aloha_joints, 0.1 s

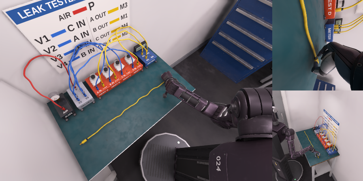R joints -25 11 31 106 -28 -65 14, 194 -506 806, -45 -50 -74, 74 -68 0, 10, tips 14 23 90, 14 56 92, 5 36 63, -8 34 55, -18 33 50. Torso joints 748. Base. Camera 353 -13 1525, 5 -45 -89, -98 -19 4
[-0.431, 0.195, 0.545, 1.854, -0.488, -1.131, 0.242, 0.12, 0.014, 0.023, 0.090, 0.014, 0.056, 0.092, 0.005, 0.036, 0.063, -0.008, 0.034, 0.055, -0.018, 0.033, 0.050, 0.748, 0.000, 0.000, 0.000]

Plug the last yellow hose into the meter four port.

[-0.439, 0.207, 0.528, 1.839, -0.489, -1.125, 0.272, 0.13, 0.014, 0.023, 0.090, 0.014, 0.056, 0.091, 0.005, 0.036, 0.063, -0.008, 0.034, 0.056, -0.018, 0.032, 0.049, 0.747, 0.000, 0.000, 0.000]
